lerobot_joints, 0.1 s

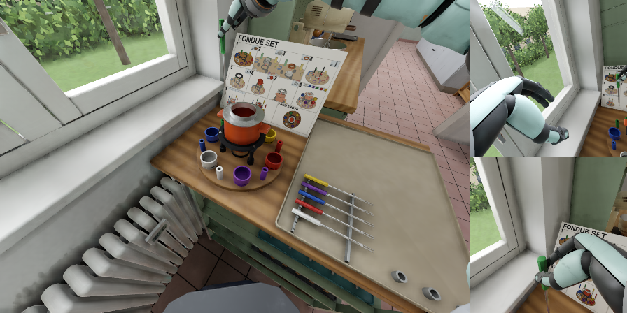R joints 128 53 -89 77 101 -57 115, 686 -33 328, 27 67 -69, 93 -37 0, 2, tips 13 29 105, 13 49 105, 6 38 55. L joints 134 90 -46 109 141 -124 127, 397 227 485, 36 -42 -83, -92 -33 -23, 45, tips 12 -10 104, 20 -67 105, 6 -68 105. Torso joints 165. Base. Head -6 36. Camera 199 -8 424, 64 -9 -76, -11 -99 3
{"right_j1.pos": 128.4, "right_j2.pos": 53.0, "right_j3.pos": -89.2, "right_j4.pos": 77.3, "right_j5.pos": 101.1, "right_j6.pos": -57.2, "right_j7.pos": 115.4, "right_grip.pos": 3, "right_thumb_x.pos": 12.7, "right_thumb_y.pos": 28.7, "right_thumb_z.pos": 104.8, "right_index_x.pos": 13.2, "right_index_y.pos": 49.4, "right_index_z.pos": 105.5, "right_middle_x.pos": 5.5, "right_middle_y.pos": 37.8, "right_middle_z.pos": 54.7, "left_j1.pos": 133.7, "left_j2.pos": 89.8, "left_j3.pos": -45.5, "left_j4.pos": 109.4, "left_j5.pos": 141.0, "left_j6.pos": -124.1, "left_j7.pos": 126.6, "left_grip.pos": 55, "left_thumb_x.pos": 12.1, "left_thumb_y.pos": -10.4, "left_thumb_z.pos": 104.4, "left_index_x.pos": 19.9, "left_index_y.pos": -67.5, "left_index_z.pos": 105.4, "left_middle_x.pos": 5.6, "left_middle_y.pos": -67.7, "left_middle_z.pos": 105.2, "t1.pos": 164.8, "forward.pos": 0.0, "left.pos": 0.0, "turn_left.pos": 0.0, "pan.pos": -6.4, "tilt.pos": 36.3}

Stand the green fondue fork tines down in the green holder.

{"right_j1.pos": 125.2, "right_j2.pos": 53.5, "right_j3.pos": -92.3, "right_j4.pos": 82.8, "right_j5.pos": 91.3, "right_j6.pos": -50.4, "right_j7.pos": 122.3, "right_grip.pos": 0, "right_thumb_x.pos": 13.0, "right_thumb_y.pos": 36.2, "right_thumb_z.pos": 102.5, "right_index_x.pos": 14.3, "right_index_y.pos": 41.8, "right_index_z.pos": 103.7, "right_middle_x.pos": 5.5, "right_middle_y.pos": 37.8, "right_middle_z.pos": 54.7, "left_j1.pos": 133.9, "left_j2.pos": 89.8, "left_j3.pos": -45.6, "left_j4.pos": 109.3, "left_j5.pos": 141.2, "left_j6.pos": -124.3, "left_j7.pos": 126.7, "left_grip.pos": 56, "left_thumb_x.pos": 12.2, "left_thumb_y.pos": -10.5, "left_thumb_z.pos": 104.5, "left_index_x.pos": 19.6, "left_index_y.pos": -67.5, "left_index_z.pos": 105.4, "left_middle_x.pos": 5.6, "left_middle_y.pos": -67.8, "left_middle_z.pos": 105.2, "t1.pos": 164.1, "forward.pos": 0.0, "left.pos": 0.0, "turn_left.pos": 0.0, "pan.pos": -6.3, "tilt.pos": 36.3}
